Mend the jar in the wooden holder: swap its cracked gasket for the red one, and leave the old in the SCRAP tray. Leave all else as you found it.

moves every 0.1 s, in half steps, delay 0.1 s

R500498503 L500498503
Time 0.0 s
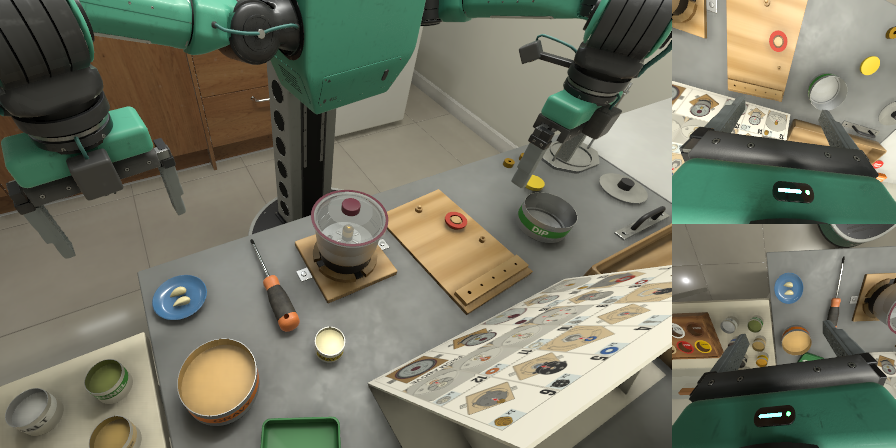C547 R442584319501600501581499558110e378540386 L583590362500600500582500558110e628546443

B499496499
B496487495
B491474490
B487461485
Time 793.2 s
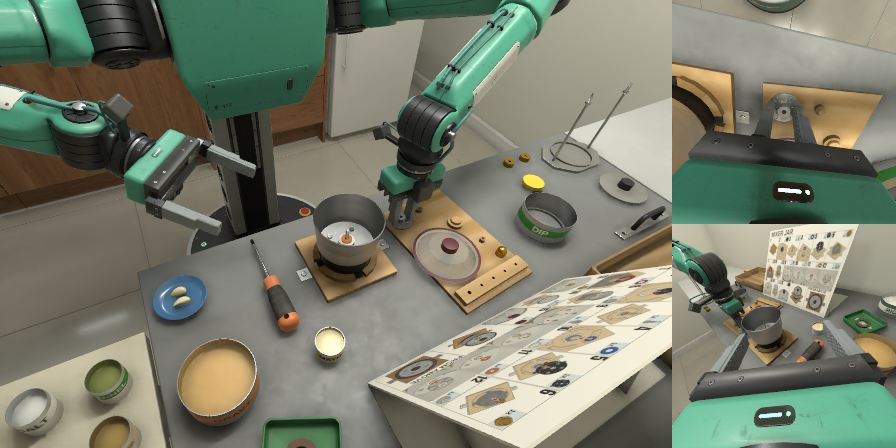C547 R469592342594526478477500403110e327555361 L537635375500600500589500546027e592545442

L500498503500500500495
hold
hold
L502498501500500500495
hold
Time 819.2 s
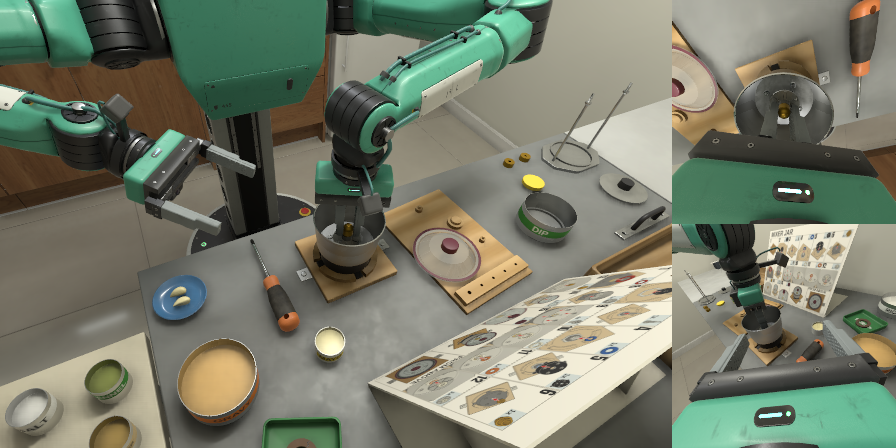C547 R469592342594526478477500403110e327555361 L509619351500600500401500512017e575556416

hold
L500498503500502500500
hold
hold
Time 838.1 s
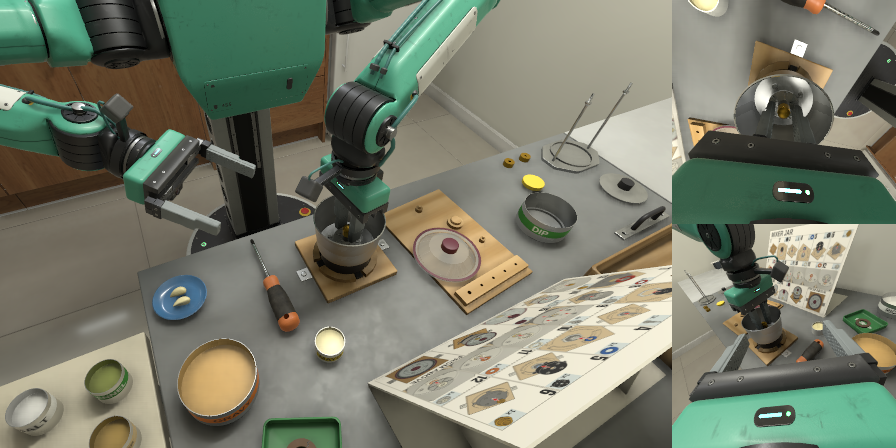C547 R469592342594526478477500403110e327555360 L509619351500600500442500581026e562526418

L500498503498500499474
hold
hold
hold
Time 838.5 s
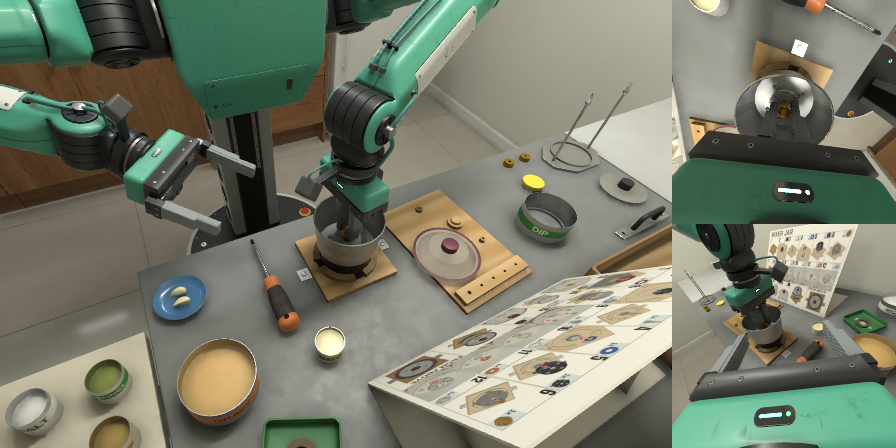C547 R469592342594526478477500403110e327555360 L509619351501600500442501581018e562525418

L500498503500524500500
L500498503500566500500e515524497
L500498503502596501500e521532497
L503498503502606501500
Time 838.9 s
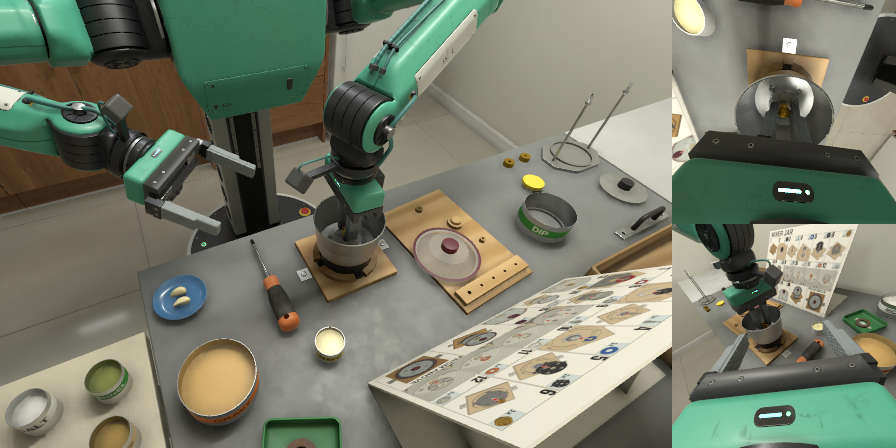C547 R469592342594526478477500403110e327555361 L508619351501600500469500595018e563527418

L500498503499608502500e521534497
L500498503499608502500
L500498503500608500500e514530496
L502498501500608500500
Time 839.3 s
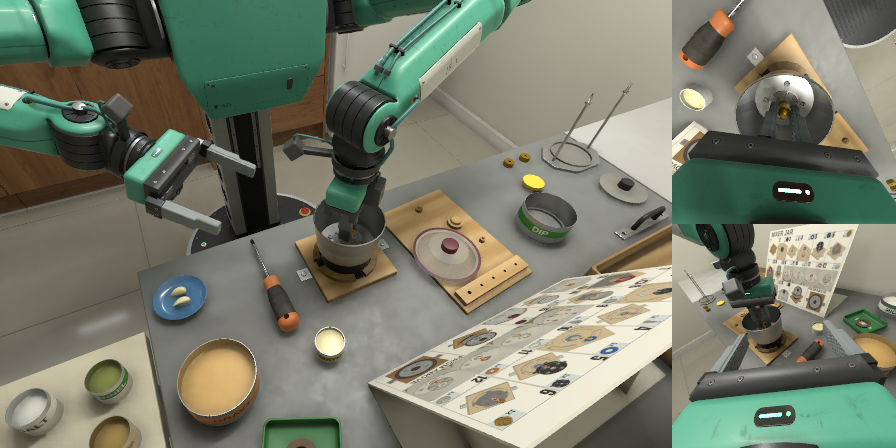C547 R469592342594526478477500403110e327555360 L509619351500600500546500589018e568534418

L502498501500608500500e511528496
L502498501500608500500
L502498501497608500500e510524498
L500498503497606500500
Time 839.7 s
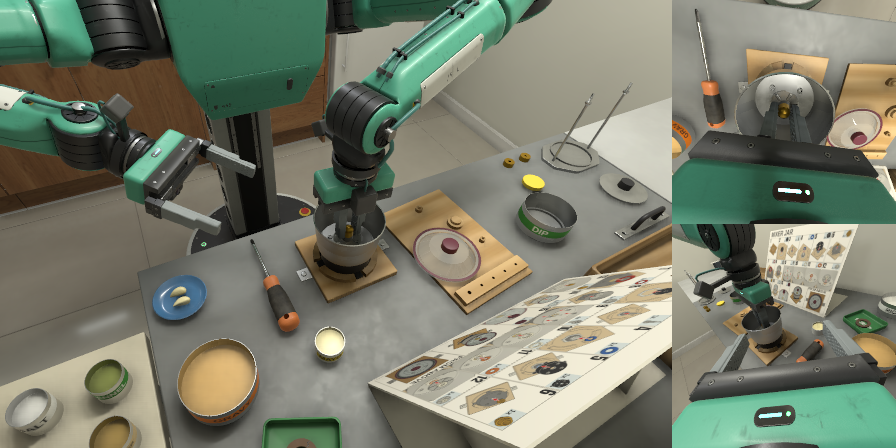C547 R469592342594526478477500403110e327555361 L509619351500600501592500539018e570540417

L500498503500608500500
L500498503500608500500e507524495
L500500503500608500500
L500500503500608500500e504516498
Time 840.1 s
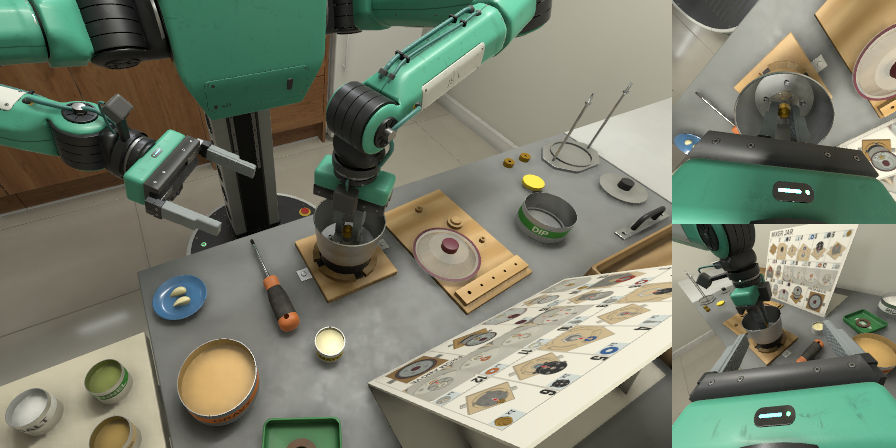C547 R469592342594526478477500403110e327555361 L509619351500600500588501453018e573545417

L500498503500608500500
L500498503500608500500
L500498503499608502500e504522495
L502500504499608502500
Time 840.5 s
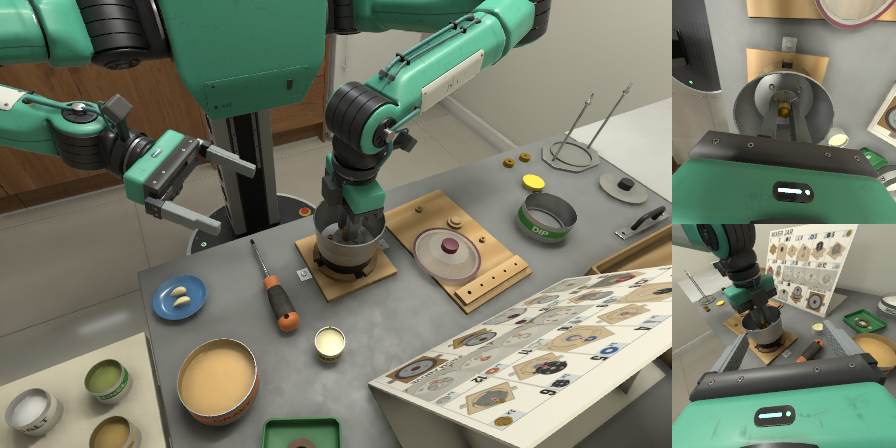C547 R469592342594526478477500403110e327555361 L508619351500600501529501404018e574549417

L502500504500608500500e503518497
L500500503500610500500
L500500503500610500500e501512498
L500500503500610500500
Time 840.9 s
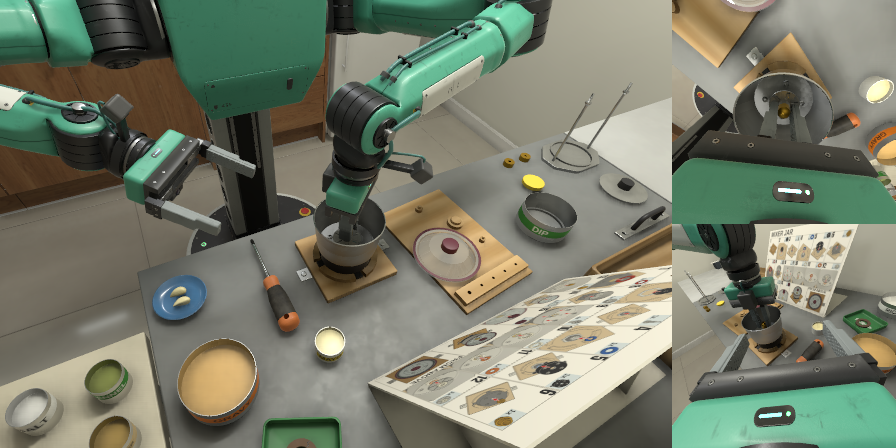C547 R469592342594526478477500403110e327555361 L509619351500600501463501407018e575553416

L500498503500610500500
L500498503500610500500e501518496
L502500504499586502500
L502500504499546502500
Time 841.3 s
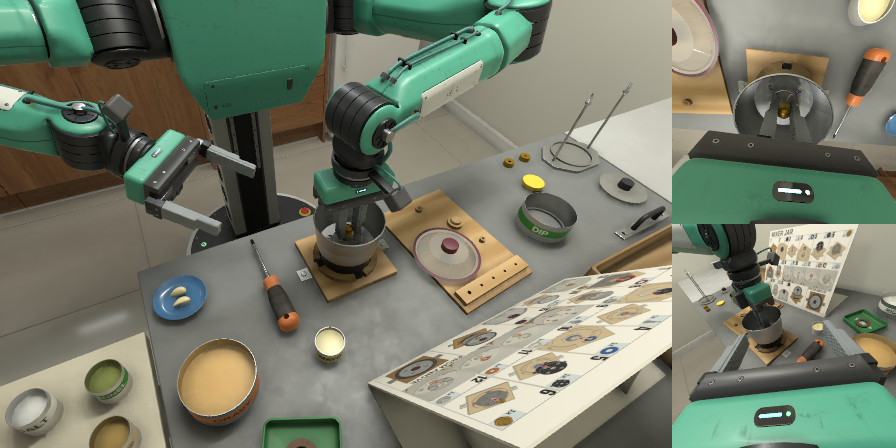C547 R469592342594526478477500403110e327555361 L509619351500600501408501461018e575555416

hold
hold
L500498503500530500500
L500498503498554499500e497502497
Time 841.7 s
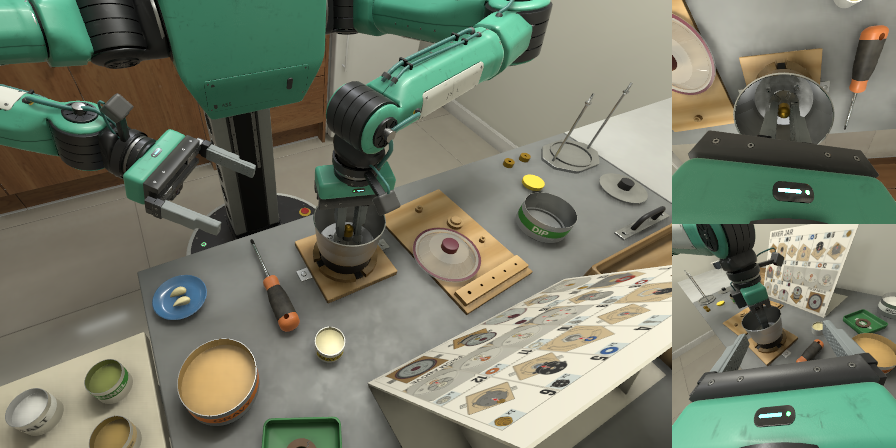C547 R469592342594526478477500403110e327555360 L509619351500600500402500482018e576556416

L500498503498542499500
L500498503500516500500
hold
hold
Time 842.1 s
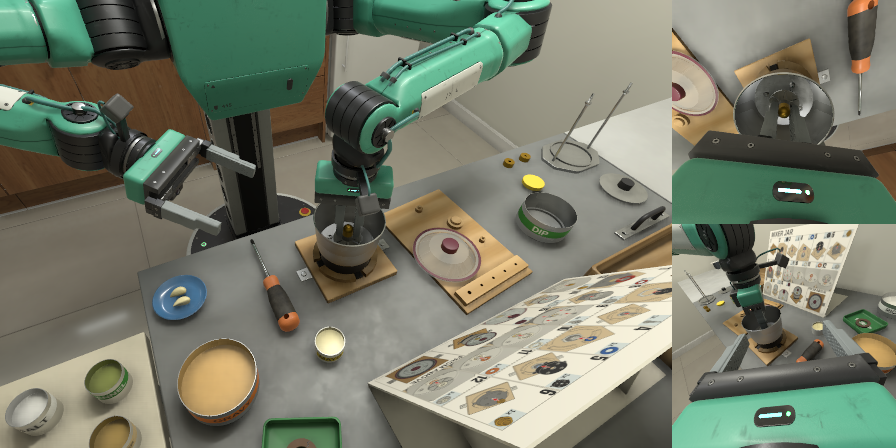C547 R469592342594526478477500403110e327555361 L509619351500600500400500506017e575557416

L500498503500528500500
L500498503500552500500
L500498503500542500500
hold
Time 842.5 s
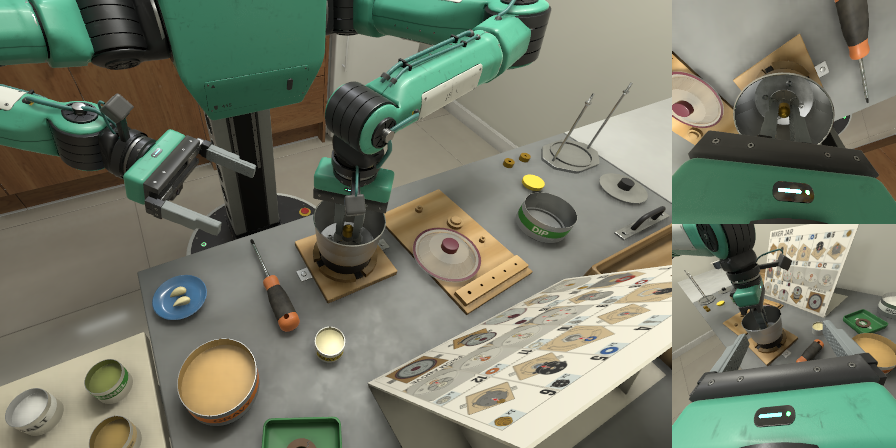C547 R469592342594526478477500403110e327555361 L509619351500600500403500524017e576558416

L502498501500506500500
hold
hold
L500498503497502500510
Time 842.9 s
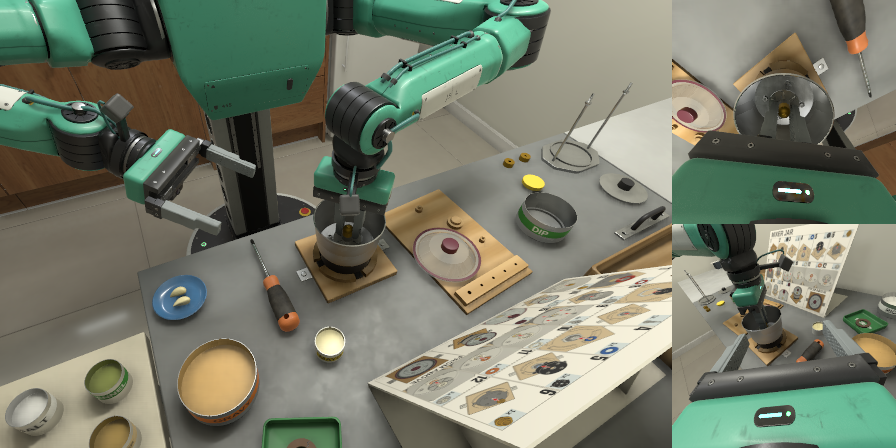C547 R469592342594526478477500403110e327555361 L509619351500600501405500531017e576558416

L500498503497502500509
hold
hold
L500496503
L502478504e497486500
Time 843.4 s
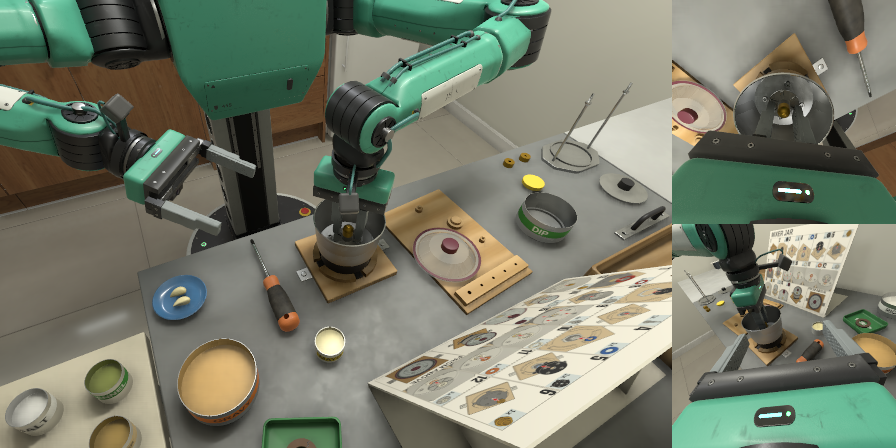C547 R469592342594526478477500403110e327555361 L508619351500600500405500532026e576558416

L502456504e496474502
L500432503e495466503
L500422503500492500500e493460505
L500444503500454500500e492470501
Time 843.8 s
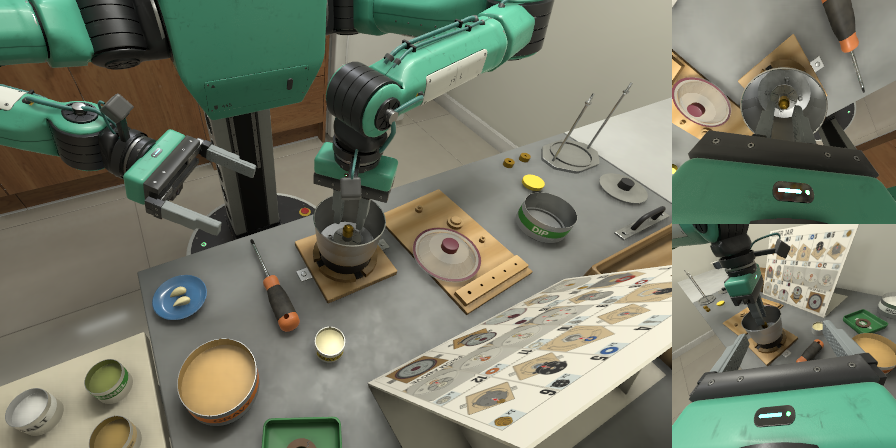C547 R469592342594526478477500403110e327555361 L509611351500600500405500532026e575553417

L502478501500412500500e494480500
L502498501502392501500e494484500
L502498501500388500500
L500498503500386500500e493484499
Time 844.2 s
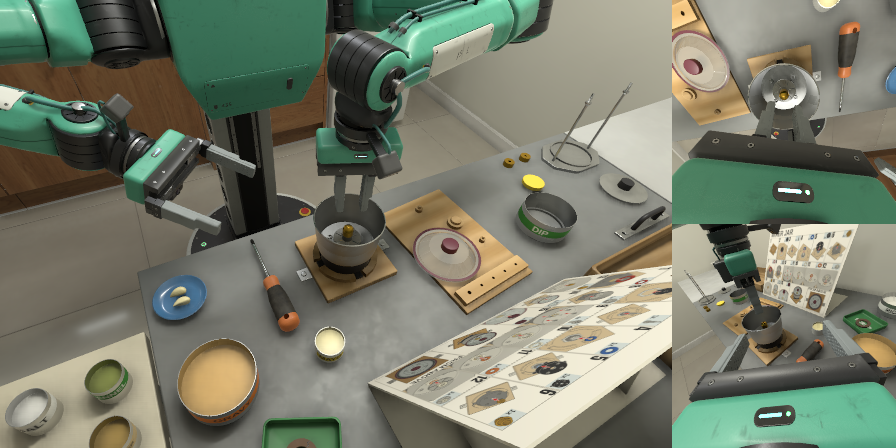C547 R469592342594526478477500403110e327555361 L509604351500600500402500480026e574547418

L499498504500386500500
L500498503500386500500e493478502
L500498503500386500500
L500496503500386500500e492476504
